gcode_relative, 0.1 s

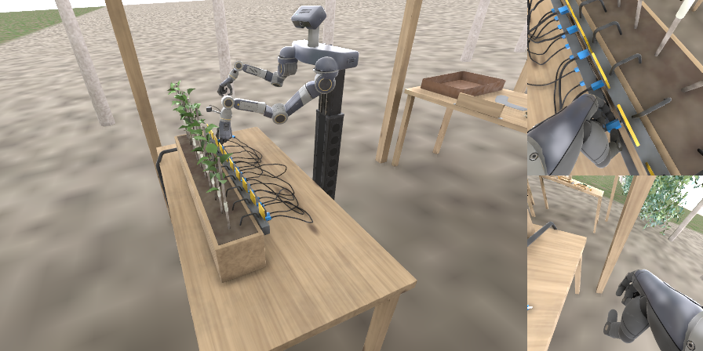R 424 -544 220, 10 28 -96, 94 -35 0, 16, tips 17 25 106, 17 69 107, 7 44 74, -10 40 66, -21 39 60. L 651 21 149, 32 -50 -80, -6 -86 51, 3, tips 15 -35 105, 18 -62 108, 7 -45 63, -10 -43 56, -21 -42 51. Base. Camera 946 1468 854, -31 -78 -55, -92 39 -5

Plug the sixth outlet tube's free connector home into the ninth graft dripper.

T2 G91 G1 X-4.6 Y0.4 Z0.1 A-0.4 B1.0 C1.4 S7.2
T2 M100 (thumb) 0.1 1.1 0.6
T2 M100 (index) -0.5 -1.1 -0.4
